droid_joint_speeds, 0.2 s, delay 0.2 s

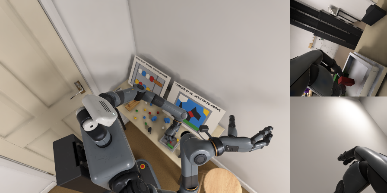R joints 33 24 -10 137 -14 -83 105, 560 -206 674, 89 44 -13, 46 -86 23, 96, tips 17 -13 122, 29 106 123, 6 107 125, -18 107 121. L joints 48 35 -72 72 120 -83 -146, 412 58 49, -12 -50 -86, 97 14 -22, 6, tips 16 -30 123, 25 -62 125, 6 -44 66, -13 -42 58. Torso joints 759. Base. Camera 157 -317 1249, 17 56 -81, 91 -40 -9

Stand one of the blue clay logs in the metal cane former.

[0.00, 0.00, 0.00, 0.00, 0.00, 0.00, 0.00, 0.00, 0.000, 0.000, 0.000, 0.000, 0.000, 0.000, 0.000, 0.000, 0.000, 0.000, 0.000, 0.000, 0.00, 0.02, 0.01, 0.04, 0.00, 0.00, 0.02, 0.93, 0.000, 0.000, 0.000, 0.000, 0.000, 0.000, 0.000, -0.003, 0.005, 0.001, 0.002, 0.017, 0.000, 0.000, 0.000, 0.00]
